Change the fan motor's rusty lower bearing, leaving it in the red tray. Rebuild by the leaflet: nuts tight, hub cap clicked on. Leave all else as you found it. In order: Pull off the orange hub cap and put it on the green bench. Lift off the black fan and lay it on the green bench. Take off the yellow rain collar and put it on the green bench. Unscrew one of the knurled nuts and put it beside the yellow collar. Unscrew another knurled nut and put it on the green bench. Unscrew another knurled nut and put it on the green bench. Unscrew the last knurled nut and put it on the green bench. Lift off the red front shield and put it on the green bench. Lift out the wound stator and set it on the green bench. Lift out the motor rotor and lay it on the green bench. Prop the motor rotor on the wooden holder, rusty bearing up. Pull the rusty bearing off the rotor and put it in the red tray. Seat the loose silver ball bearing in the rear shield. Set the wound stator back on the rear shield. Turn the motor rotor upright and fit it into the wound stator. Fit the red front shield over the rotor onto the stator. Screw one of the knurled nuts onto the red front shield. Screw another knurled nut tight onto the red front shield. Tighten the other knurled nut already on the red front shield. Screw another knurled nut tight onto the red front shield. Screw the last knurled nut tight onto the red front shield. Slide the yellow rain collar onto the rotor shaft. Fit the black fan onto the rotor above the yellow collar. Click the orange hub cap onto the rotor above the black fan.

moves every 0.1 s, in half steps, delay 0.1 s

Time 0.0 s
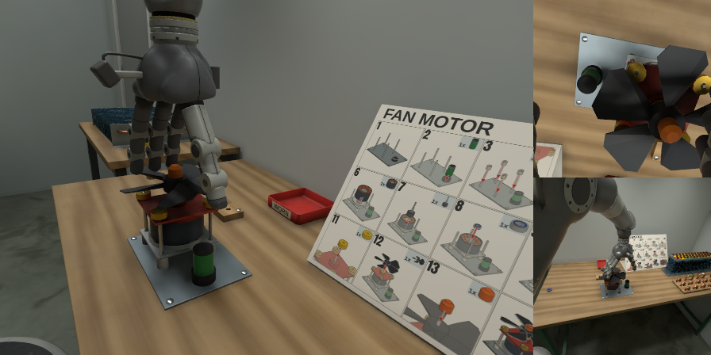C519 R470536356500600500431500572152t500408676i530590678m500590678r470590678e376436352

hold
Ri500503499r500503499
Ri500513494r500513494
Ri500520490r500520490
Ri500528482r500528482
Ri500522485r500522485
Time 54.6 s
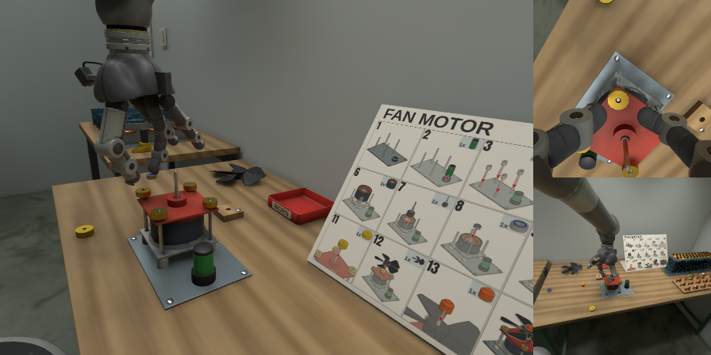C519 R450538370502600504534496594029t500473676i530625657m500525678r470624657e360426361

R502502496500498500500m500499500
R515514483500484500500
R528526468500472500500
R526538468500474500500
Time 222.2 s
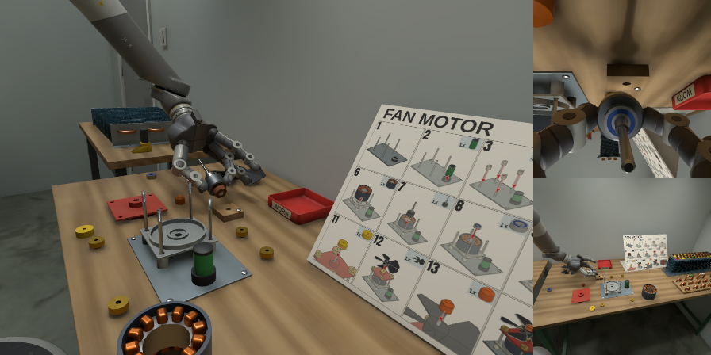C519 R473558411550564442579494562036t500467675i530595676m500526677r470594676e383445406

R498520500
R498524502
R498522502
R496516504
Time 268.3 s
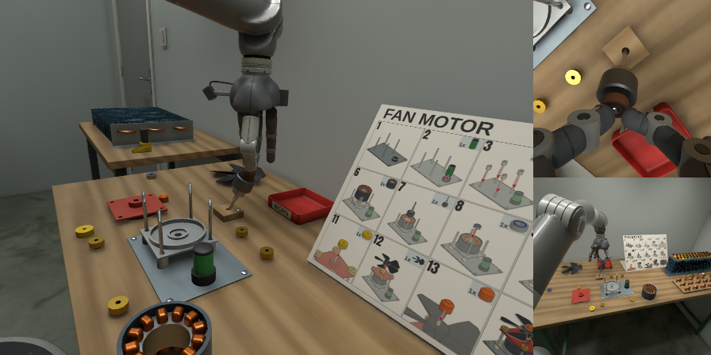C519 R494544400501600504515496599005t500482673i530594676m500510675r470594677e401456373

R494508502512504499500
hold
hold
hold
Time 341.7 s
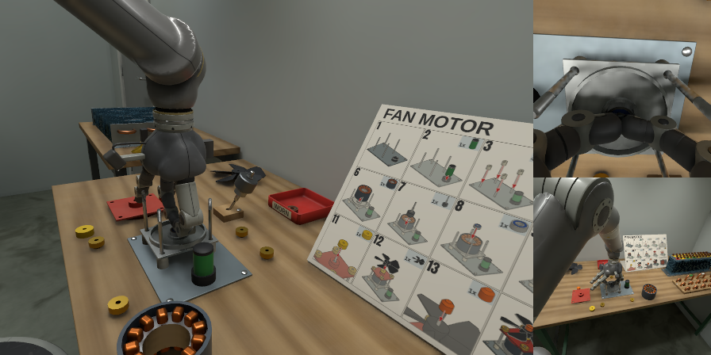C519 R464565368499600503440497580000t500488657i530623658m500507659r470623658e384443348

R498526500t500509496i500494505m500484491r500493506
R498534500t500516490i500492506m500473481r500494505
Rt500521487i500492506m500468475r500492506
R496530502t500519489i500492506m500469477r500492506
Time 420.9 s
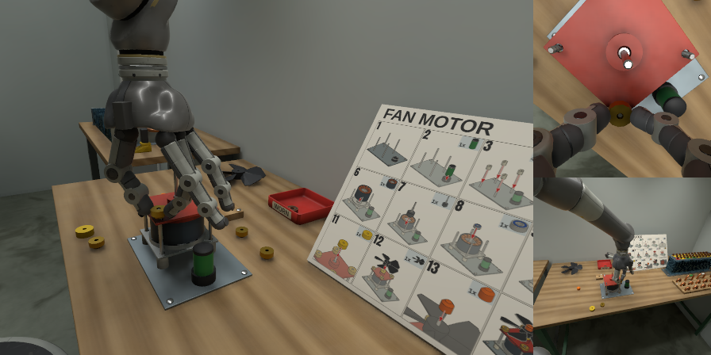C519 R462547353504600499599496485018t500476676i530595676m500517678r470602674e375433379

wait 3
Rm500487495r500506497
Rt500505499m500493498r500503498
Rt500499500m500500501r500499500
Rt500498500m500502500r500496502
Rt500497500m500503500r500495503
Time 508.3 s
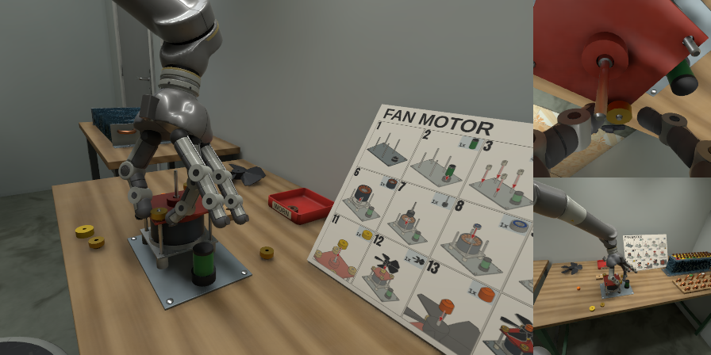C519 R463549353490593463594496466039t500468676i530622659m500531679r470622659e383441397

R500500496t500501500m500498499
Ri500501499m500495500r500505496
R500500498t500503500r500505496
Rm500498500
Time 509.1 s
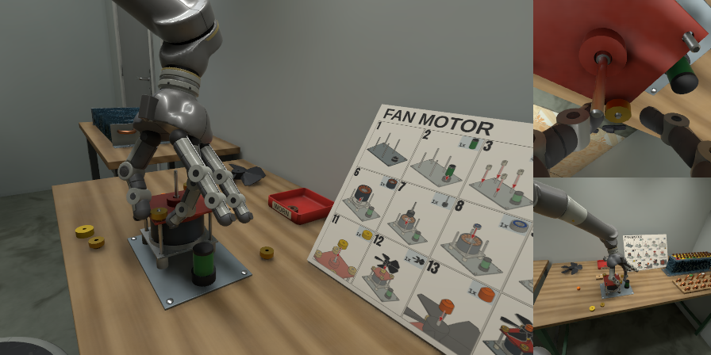C519 R463549352490593463594496465034t500470676i530625657m500527678r470625657e383441397

R500480502529490490500
R498470498543486485500
R498468494551482485500
R514468499539470489500
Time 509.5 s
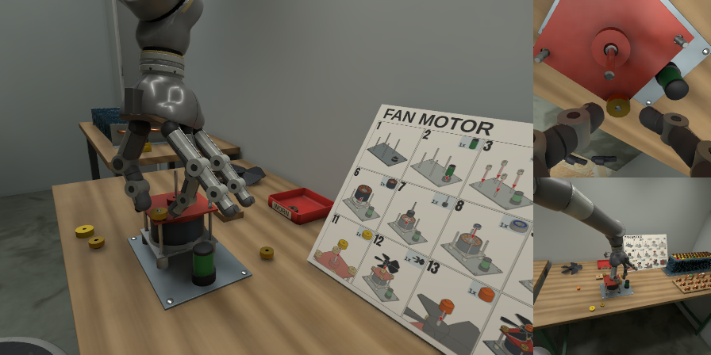C519 R463544353501600491597496475033t500470676i530625657m500527678r470625657e375433383

R539468507520452497500
R555482518506438500500
R559502518500432500500
R555514514500432500500
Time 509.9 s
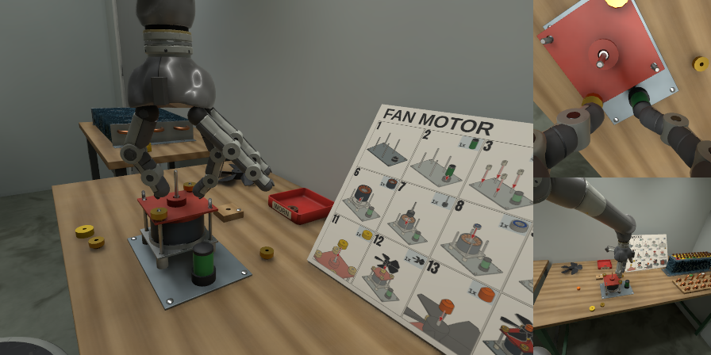C519 R475540356504600501597496525033t500470676i530625657m500527678r470625657e381436377

R551518515502432500500
R549520515502430498500
R547522513500430498500
R545522515500430498500
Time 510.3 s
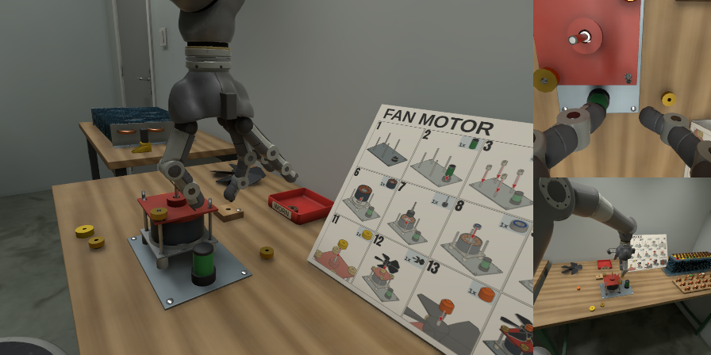C519 R486545359502600503570496572033t500470676i530625657m500527678r470625657e390444373

R545524513500430498500
R545526513500432500500
R547530513500432500500
R547534513500430498500
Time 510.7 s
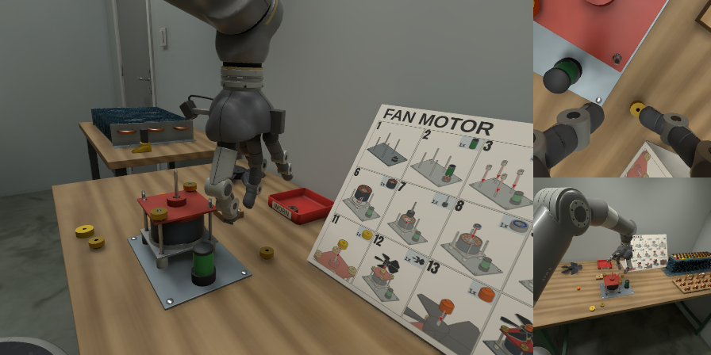C519 R495550362500600504529496596033t500470676i530625657m500527678r470625657e400455369

R545538515502430498500
R539542513502440500500
R531546508500452498500
R516534505500468498500
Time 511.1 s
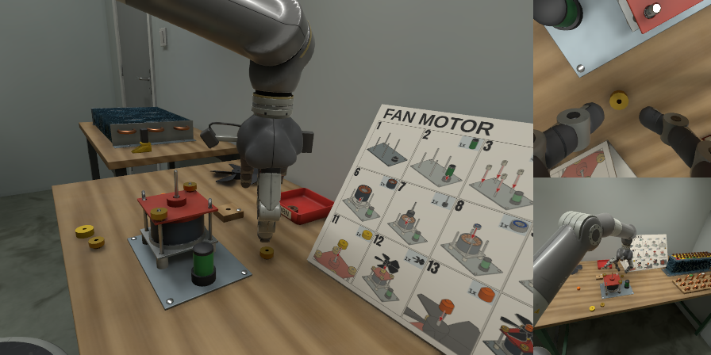C519 R503560365498600505483495598033t500470676i530625657m500527678r470625657e408467367

hold
hold
R500498500
hold
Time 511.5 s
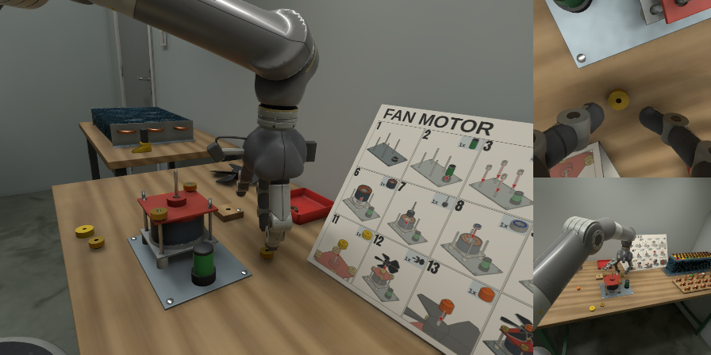C519 R504561365499600504477495597033t500470676i530625657m500527678r470625657e409469367

R500510500
R498526500
R498538500
R500540500
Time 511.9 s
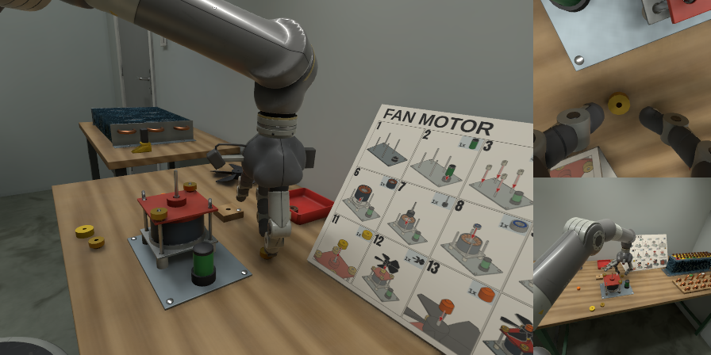C519 R504566365499600504477495597033t500470676i530625657m500527678r470625657e410470367

R500528500
hold
Rt500504500m500494499
hold
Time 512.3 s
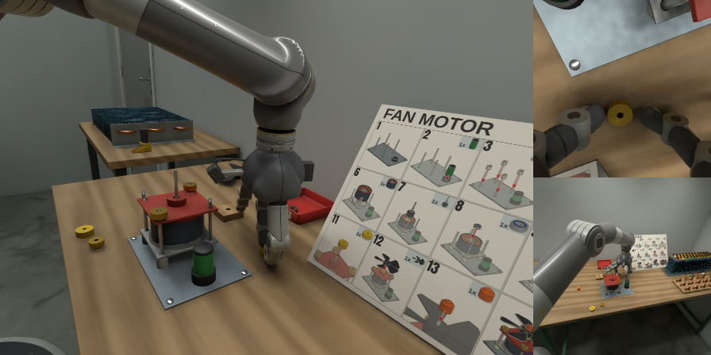C519 R504570365499600504478496597030t500472676i530625657m500525678r470625657e410471367

Rt500504500m500494500
Rt500504500m500495500
Rt500504500m500496500
Rt500504500m500495500
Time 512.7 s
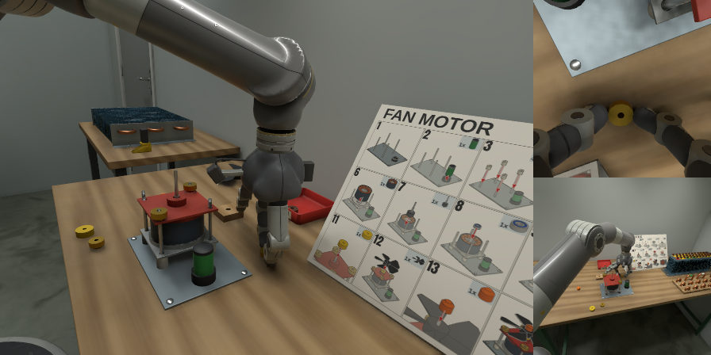C519 R504570364499600504478496597022t500475676i530625657m500520678r470625657e410471367

Rt500501500m500498499
Rt500504498i500497503m500493497r500498501
Rt500507497i500493506m500488495r500494505
Rt500509497m500486495r500493506
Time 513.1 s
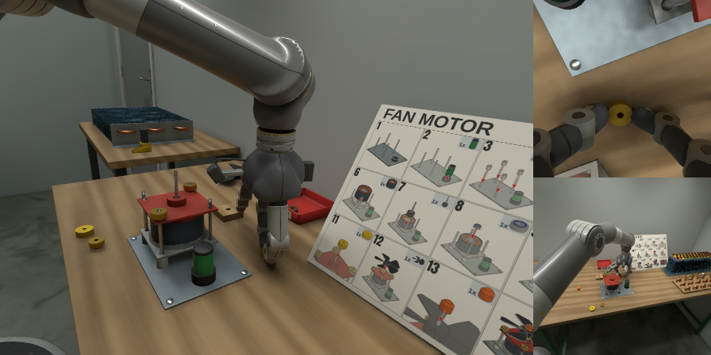C519 R504570365499600504478496597019t500475675i530622659m500518677r470622659e410471367

Rt500509497i500492506r500492506
Ri500492506r500492506
Ri500492506r500492506
Ri500492505r500492505
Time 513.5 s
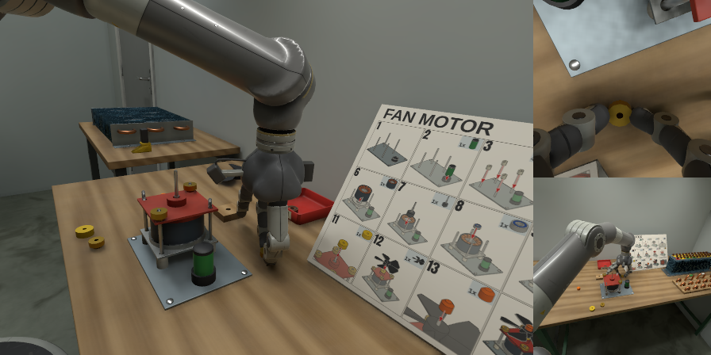C519 R504570365499600504478496597018t500476675i530613667m500517677r470613666e410471367

Ri500492505r500492505
R500498500i500492505r500492505
R500486500i500492505r500492505
R496468500500502500500i500493504r500492505
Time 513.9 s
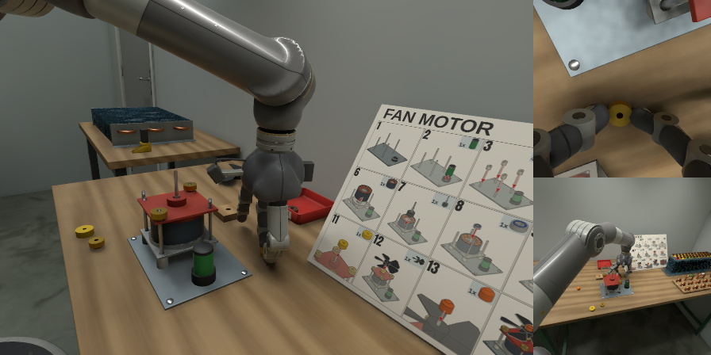C519 R504568365499600504478495597018t500476675i530602673m500517677r470602673e410471367

R480444501500510498500
R460428503500520500500
R446420502500528500500i500498501r500499500
R438424502500530500500
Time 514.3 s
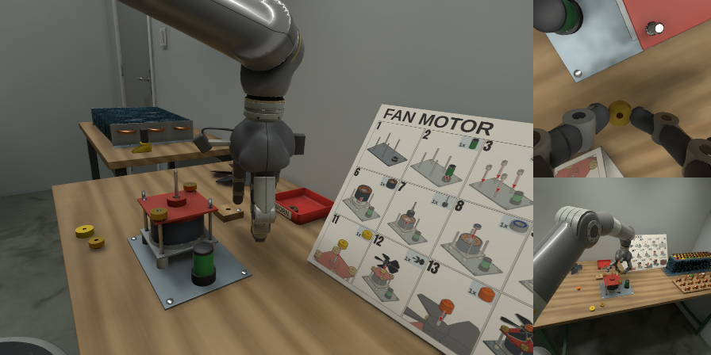C519 R495552365501600504494496600018t500476675i530599675m500517677r470598676e401457368

R432428502500530502500
R430436503500530502500t500509497i500499500r500499500
R442460504500522502500r500498501
R458482501500514502500
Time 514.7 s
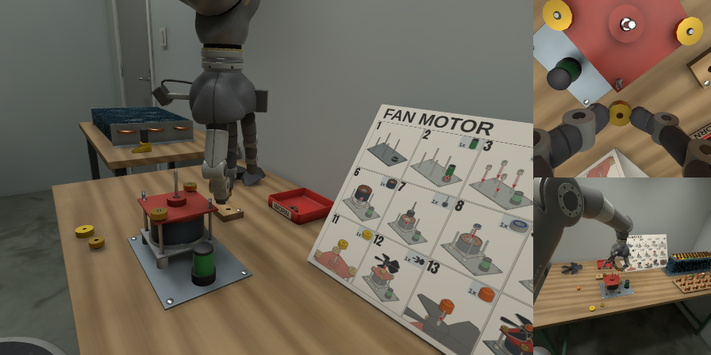C519 R482541366502600504512495599018t500476675i530597675m500517677r470597676e387441370

R480496499i500497501r500498501
R494500500
hold
R500500502500500502500
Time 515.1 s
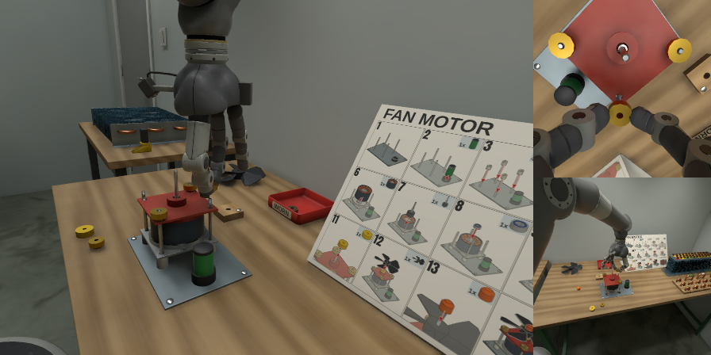C519 R479541366501600504515495599018t500476675i530595676m500517677r470595676e385440370

hold
R500500500
hold
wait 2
R498504500
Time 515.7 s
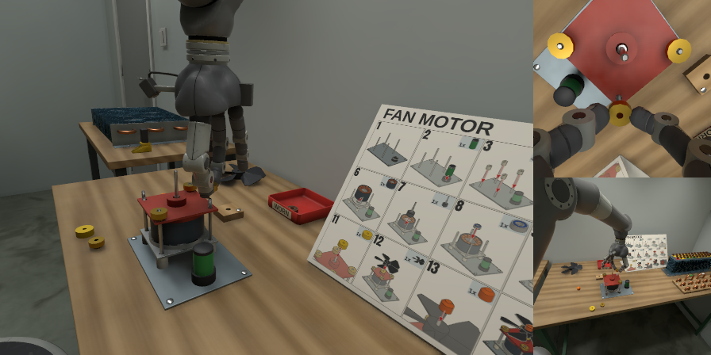C519 R479541366501600504515495599018t500476675i530595676m500517677r470595676e386440370

R498508500
R500510500
R500510500
R500510500
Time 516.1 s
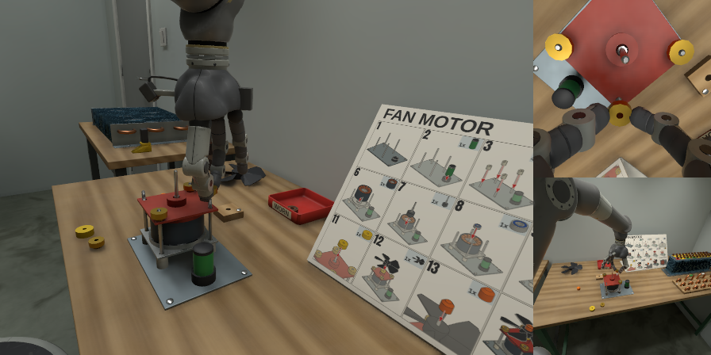C519 R479543366500600505515495599018t500476675i530595676m500517677r470595676e386440370

R500508500
R500510500
R500510500
R500510500
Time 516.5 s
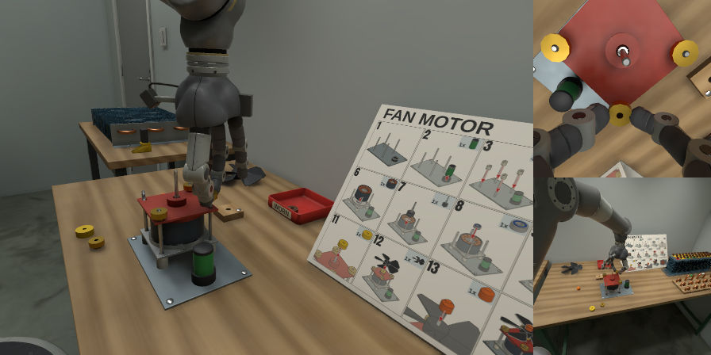C519 R479545366501600505515495599018t500476675i530595676m500517677r470595676e387441370

R500508500
R500510500
R500508500
R500504500
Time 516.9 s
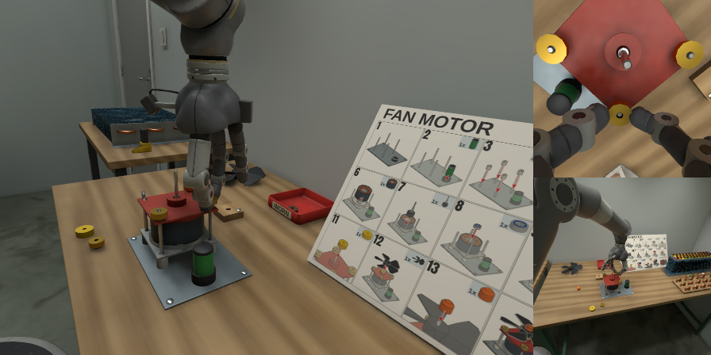C519 R479547366501600504515495599018t500476675i530595676m500517677r470595676e387441370

R500500500
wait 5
Rt500505499m500493498
Rt500501500m500499500
Rt500499500m500501500
Rt500497500m500502500
hold
Rm500501500
hold
Rt500501500i500515492m500504500r500514492
R492498501i500517491r500522487
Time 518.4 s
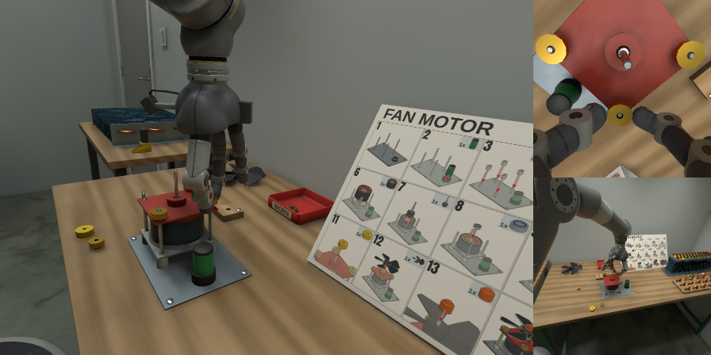C519 R479547366501600505515495599024t500473675i530595676m500520678r470595676e387441370

R472498504i500517490r500523485
R462498498i500516489m500502500r500516489
R472498478i500514490r500510492
R496500468i500511492
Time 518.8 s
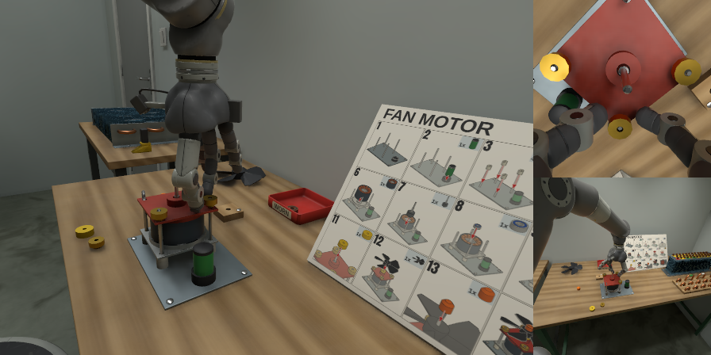C519 R473547364501600504515496599027t500474675i530619662m500524678r470622659e383438369

R527502484t500499500r500502498
R552502501r500503497
R570500491
R560502494m500494499r500504496
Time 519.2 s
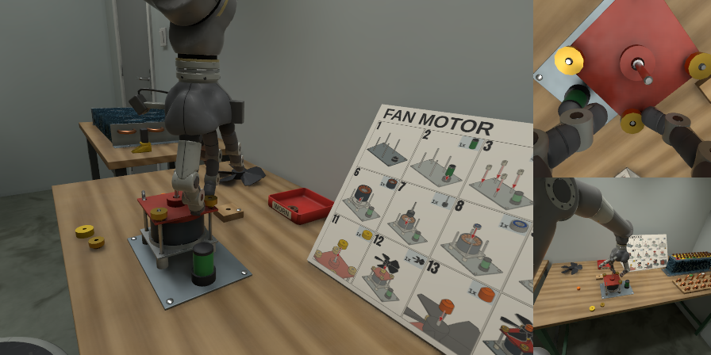C519 R480547363500600505515495599033t500473675i530624658m500529679r470621660e390444368

R529498538
R496496564m500499500r500504496
R466496536r500503497
R446500504
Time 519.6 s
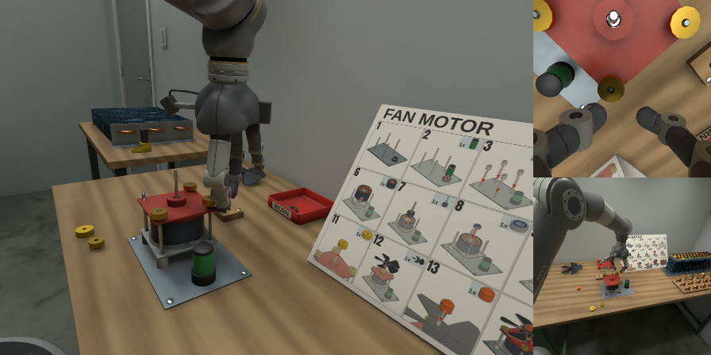C519 R485546370501600504515496599029t500472676i530624657m500524678r470621660e390444371

R426502509t500502500
R437500512t500506500r500503497
R470502468t500507499
R504504438t500503500
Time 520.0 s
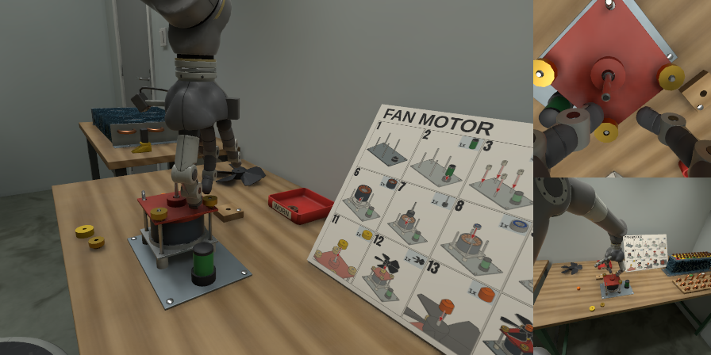C519 R472546369501600504515496599029t500472676i530624657m500524678r470620661e382437370

R534502464r500503497
R554500496t500499500
R570500491r500503497
R560502492m500495499r500503497
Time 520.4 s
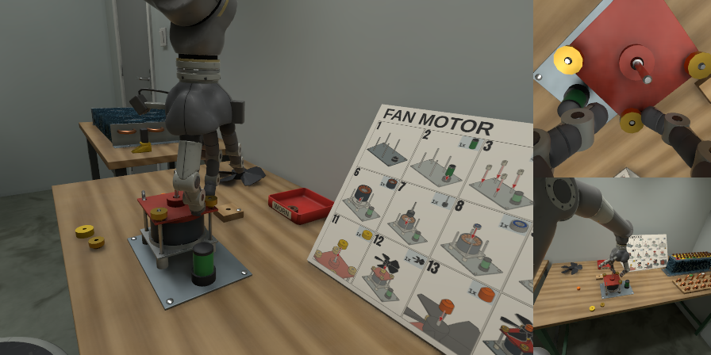C519 R483547362500600505515495599030t500474676i530624657m500527679r470618662e390444368

R528498536r500506494
R494496565
R466496536
R446498504
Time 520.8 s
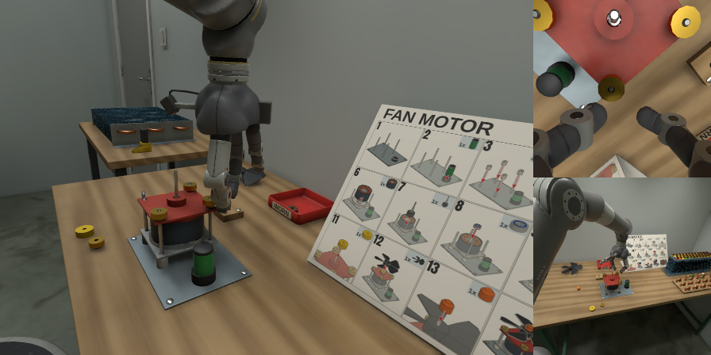C519 R485547370501600504515496599029t500472676i530624657m500524678r470619662e390444371

R428502509
R435502512t500505499
R470504470t500506499
R504506438t500503500
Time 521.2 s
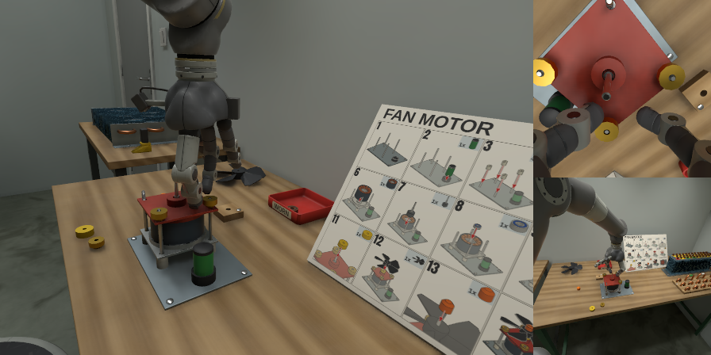C519 R472546369501600504515496599029t500472676i530624657m500524678r470619662e382437370

R534504462t500501500
R552500497
R570498491t500499500m500497499
R562502492
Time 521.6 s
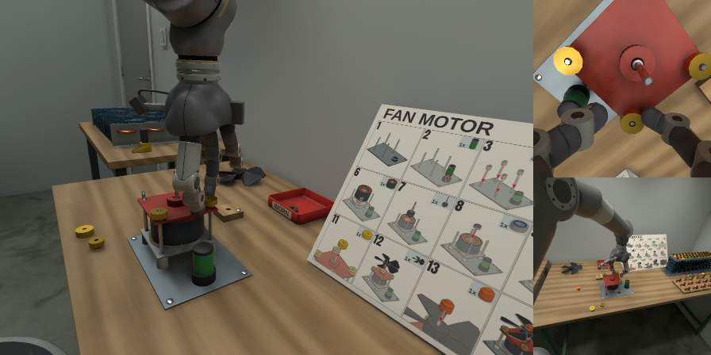C519 R480547363500600505515495599031t500474676i530624657m500528679r470619662e390444368

R528498536
R494494565
R466496536
R446500504
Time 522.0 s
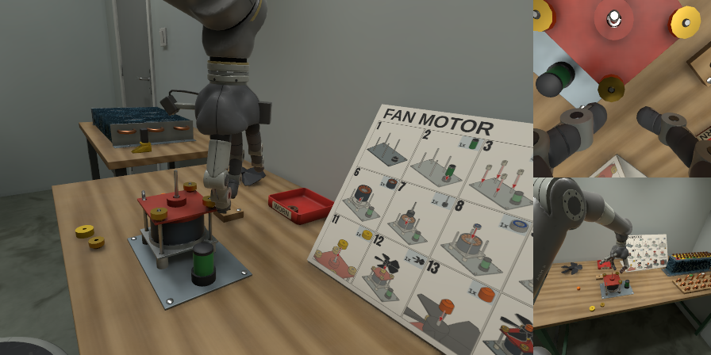C519 R485546369501600504515496599029t500472676i530624657m500525678r470619662e390444371

R429502511t500502499
R435502512t500505499
R470502468
R506506437
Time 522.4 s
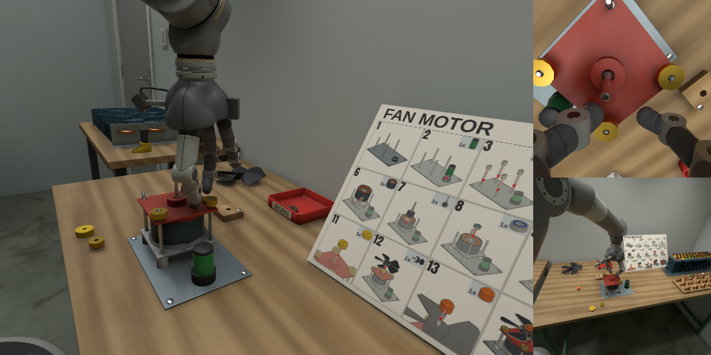C519 R472547367501600504515496599028t500473676i530624657m500524678r470619662e382437370

R534504464t500501500
R552502497
R569500489
R560502492m500495499
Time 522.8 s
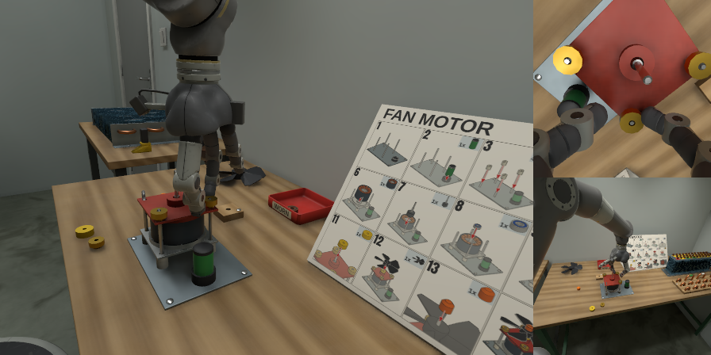C519 R483547362500600505515495599030t500474676i530624657m500527678r470619662e390444368

R529498538
R494494567m500499500
R466494536
R446498502
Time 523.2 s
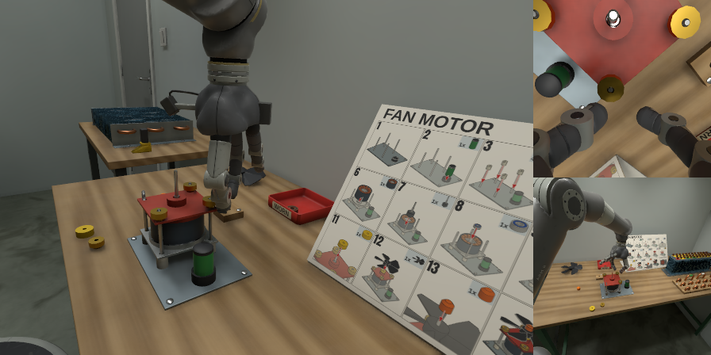C519 R485547370501600504515496599028t500473676i530624657m500524678r470619662e390444371

R426502509
R435500512
R470504470t500505498
R504506438t500502499
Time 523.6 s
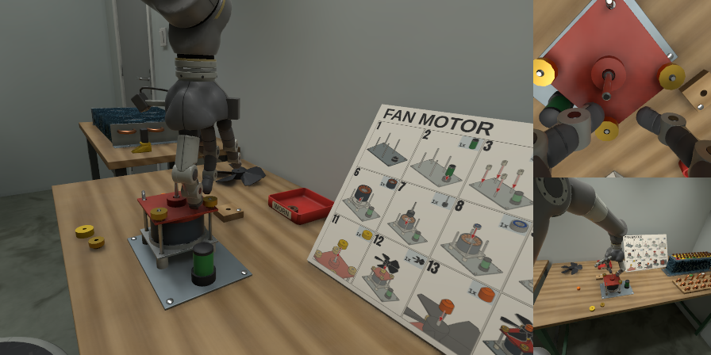C519 R472547367501600504515496599028t500473676i530624657m500524678r470619662e382437370

R532504464
R552500497
R570500491
R562502492
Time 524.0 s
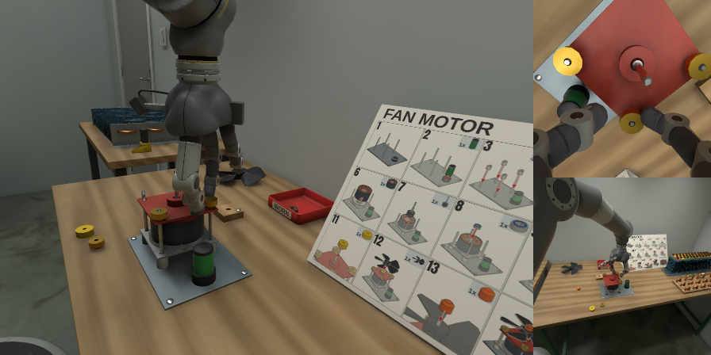C519 R480547363500600505515495599031t500474675i530624657m500528679r470619662e390444368

R528498536
R494494565
R466494536
R446498504
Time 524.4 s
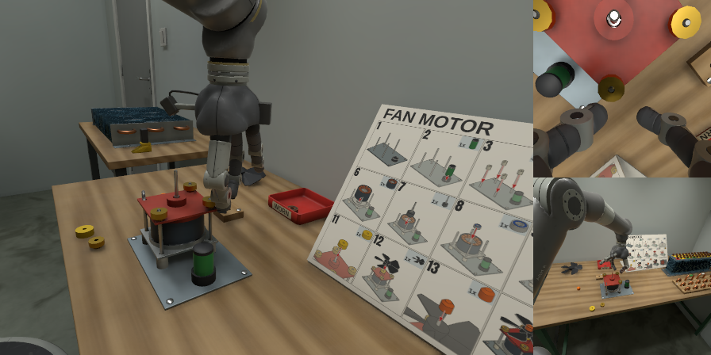C519 R485547370501600504515496599028t500473676i530624657m500524678r470619662e390444371

R426502509t500501500
R432504527
R467504518t500504500
Rt500502500
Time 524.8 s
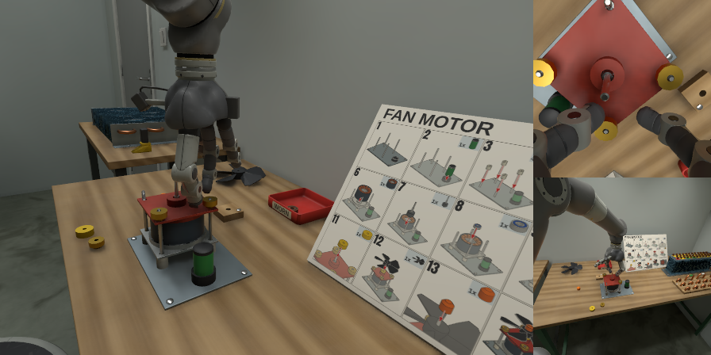C519 R472546372501600504515496599029t500472676i530624657m500524678r470619662e381437372

hold
hold
hold
R502502462
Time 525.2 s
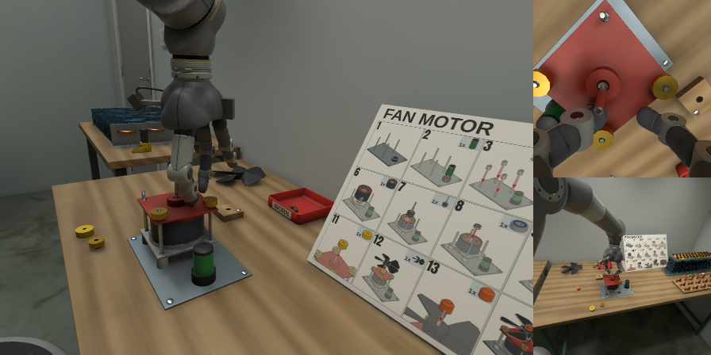C519 R472547371501600504515495599028t500474676i530624657m500524678r470619662e382437372

R508504431
R527504450r500503497
R548502491
R566500498r500503497
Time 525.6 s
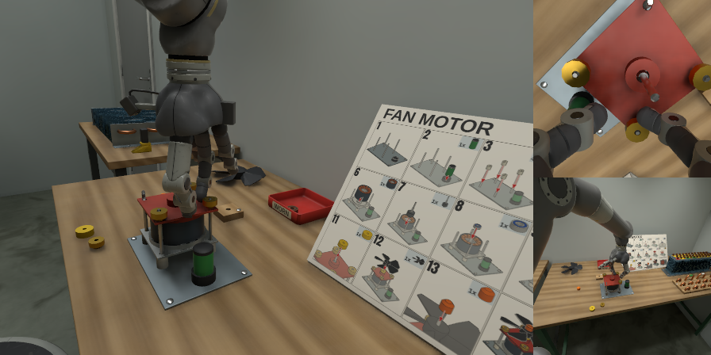C519 R475547362500600505515495599031t500474676i530624657m500528679r470618663e386441368

R567502488r500503497
R539498521m500495499
R504494564m500499500r500505496
R473494550
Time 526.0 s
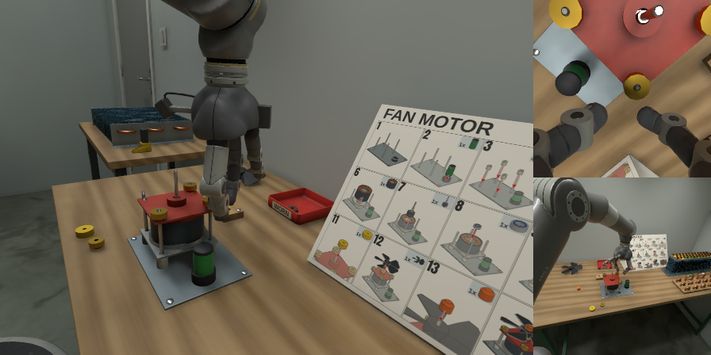C519 R486547368500600505515495599027t500474676i530624657m500524678r470616665e392446370

R453498509
R432500504r500505496
R427504517r500504496
R457506485t500504499
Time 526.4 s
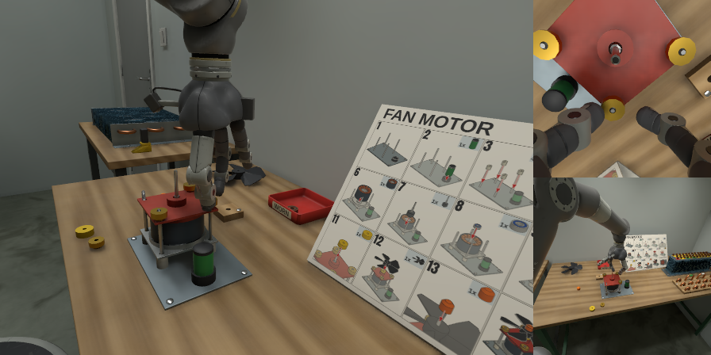C519 R476546369501600504515496599031t500470677i530624657m500524678r470621660e383438371

R494508438r500504496
R525506450t500501500
R548502491
R566500498
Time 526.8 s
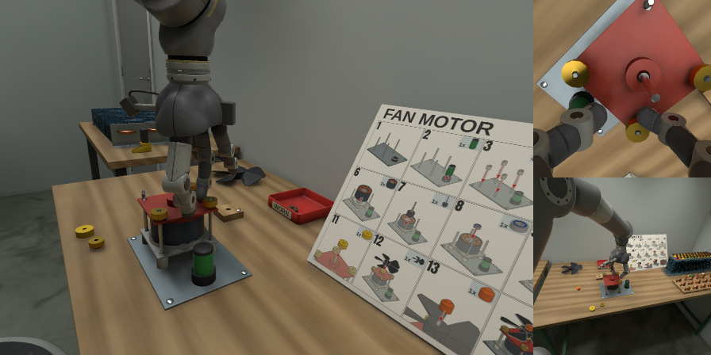C519 R477547363500600505515495599032t500473676i530624657m500529679r470621660e386441368

R569502487
R539498522m500495499r500505496
R504492564m500499500
R473492550r500503497
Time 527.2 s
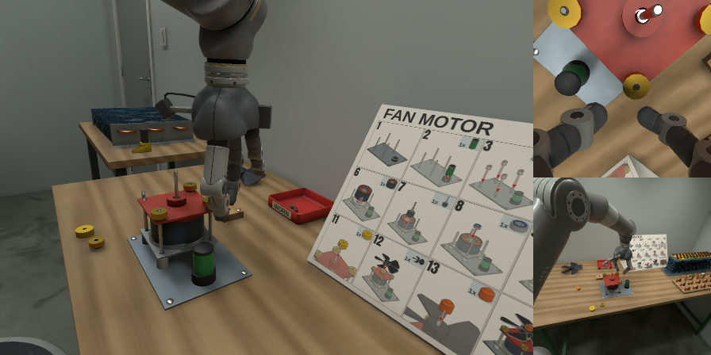C519 R486547366500600505515495599027t500474676i530624657m500524678r470623658e392446370

R452498509
R432502502
R425508515
R457510485t500503499
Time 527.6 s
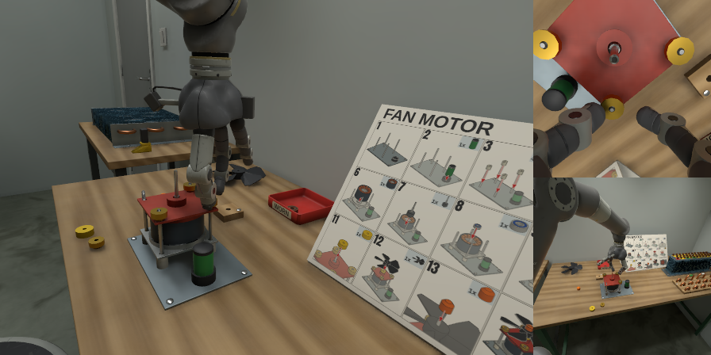C519 R474546370501600504515496599029t500472676i530624657m500524678r470625657e383438372

R496508438
R527504450
R548502491
R566500498m500498499
